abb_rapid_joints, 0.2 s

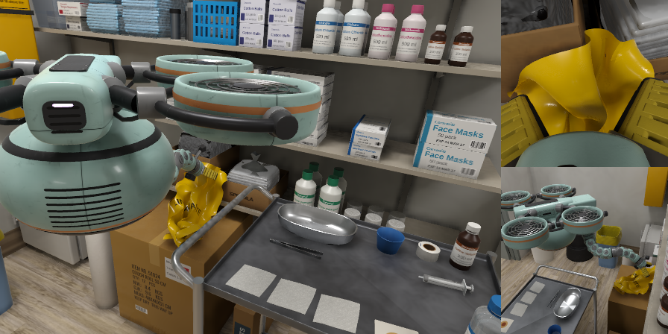R joints 17 5 27 21 30 -17 -150, 600 -366 741, 55 -57 -62, -72 -69 0, 87. Torso joints 486. Camera -709 -81 1348, 86 -33 -39, -33 -94 6
MoveAbsJ [17.1,4.5,27.1,20.8,30.0,-17.4,-150.3], vmax, fine, tool0;
g_MoveTo 87.0;
Set_torso [486.3];

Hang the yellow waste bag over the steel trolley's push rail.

MoveAbsJ [13.8,5.7,26.3,18.3,29.5,-16.0,-153.9], vmax, fine, tool0;
